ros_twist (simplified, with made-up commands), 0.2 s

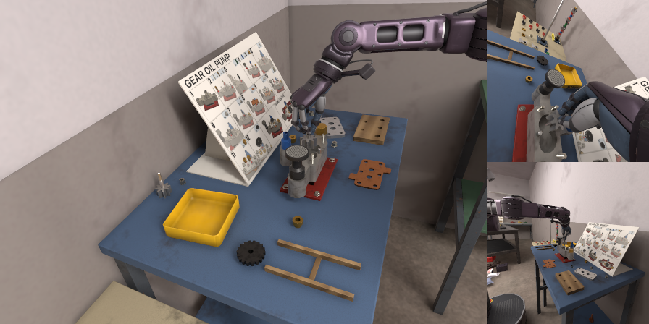R 554 -296 146, -1 0 -100, 64 77 0, 1, tips 13 31 104, 19 43 104, 5 47 105, -8 36 47, -19 35 43. Base. Camera 373 333 518, 41 -71 -57, -90 -44 -10

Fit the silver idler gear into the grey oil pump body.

twist: {linear: {x: -0.008, y: -0.003, z: -0.043}, angular: {x: 0.00, y: 0.00, z: 0.00}}
gripper: {position: 0.000}
thumb: {thumb_x: 0.000, thumb_y: 0.000, thumb_z: 0.000}
index: {index_x: 0.000, index_y: 0.000, index_z: 0.000}
middle: {middle_x: 0.000, middle_y: 0.000, middle_z: 0.000}
ring: {ring_x: 0.000, ring_y: 0.000, ring_z: 0.000}
little: {little_x: 0.000, little_y: 0.000, little_z: 0.000}
cmd_vel: {linear: {x: 0.000, y: 0.000}, angular: {z: 0.00}}
